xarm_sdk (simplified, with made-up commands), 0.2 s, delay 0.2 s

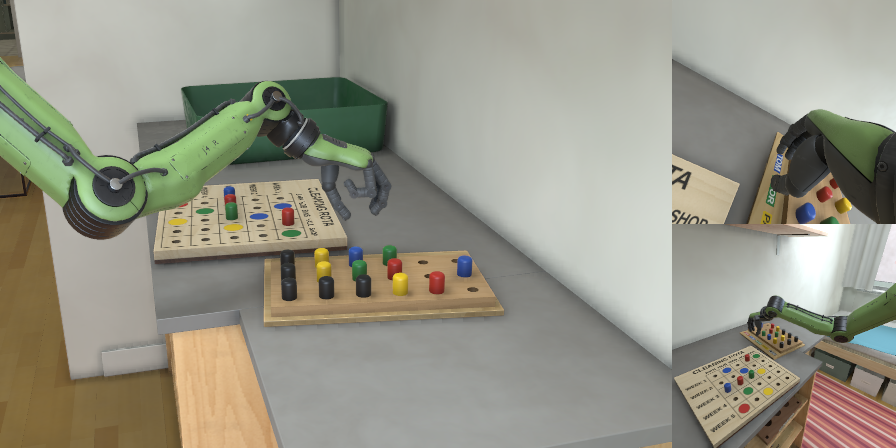R 579 -494 888, 15 -17 -98, 64 -73 22, 31, tips 15 24 124, 24 69 125, 7 70 125, -10 40 66. Base. Camera -363 -1194 1299, 73 58 -35, 62 -79 -1
arm.set_servo_cartesian([579.4, -494.0, 888.0, 167.2, 0.0, 41.3])
arm.set_gripper_position(271)
arm.move_thumb(14.5, 24.0, 124.0)
arm.move_index(23.9, 69.3, 125.1)
arm.move_middle(6.6, 70.1, 125.4)
arm.move_ring(-9.9, 40.2, 66.1)
base.move(0.0, 0.0, 0.0)

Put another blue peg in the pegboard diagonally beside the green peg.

arm.set_servo_cartesian([577.8, -595.4, 888.9, 167.0, -0.1, 31.3])
arm.set_gripper_position(274)
arm.move_thumb(14.6, 23.8, 124.0)
arm.move_index(24.0, 68.6, 125.0)
arm.move_middle(6.8, 69.5, 125.4)
arm.move_ring(-9.9, 40.2, 66.2)
base.move(-0.1, 0.0, 0.0)
